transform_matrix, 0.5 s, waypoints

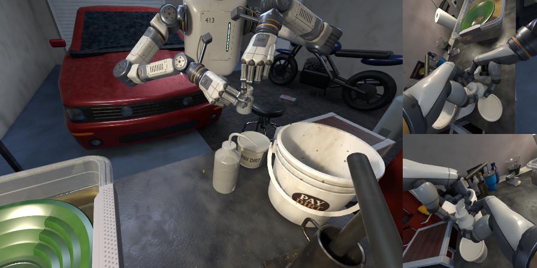R 417 27 269, 9 88 -47, 100 -8 5, 37, tips 16 19 124, 24 71 125, 6 72 125, -10 43 56, -22 42 51. L 419 34 307, -5 3 -100, -82 58 6, 17, tips 15 -24 124, 15 -69 125, 6 -43 74, -10 -40 66, -21 -39 59. Camera 913 -167 497, -81 11 -58, 12 99 2
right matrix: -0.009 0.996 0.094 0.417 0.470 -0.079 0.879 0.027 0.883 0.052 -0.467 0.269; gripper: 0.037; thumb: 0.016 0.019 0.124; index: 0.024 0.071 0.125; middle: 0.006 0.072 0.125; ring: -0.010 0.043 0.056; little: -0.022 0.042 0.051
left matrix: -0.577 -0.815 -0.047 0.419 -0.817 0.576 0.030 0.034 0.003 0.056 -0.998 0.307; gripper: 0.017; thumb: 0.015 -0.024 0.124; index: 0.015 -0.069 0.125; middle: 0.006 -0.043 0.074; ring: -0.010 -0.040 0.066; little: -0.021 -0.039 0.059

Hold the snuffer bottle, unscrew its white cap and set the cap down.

right matrix: -0.008 0.995 0.095 0.417 0.470 -0.080 0.879 0.027 0.883 0.052 -0.467 0.269; gripper: 0.022; thumb: 0.017 0.041 0.119; index: 0.022 0.061 0.123; middle: 0.006 0.062 0.122
left matrix: 0.085 -0.995 -0.048 0.419 -0.996 -0.087 0.031 0.035 -0.035 0.046 -0.998 0.307; gripper: 0.000; thumb: 0.017 -0.039 0.120; index: 0.017 -0.054 0.122; middle: 0.006 -0.043 0.069; ring: -0.010 -0.040 0.060; little: -0.020 -0.040 0.055
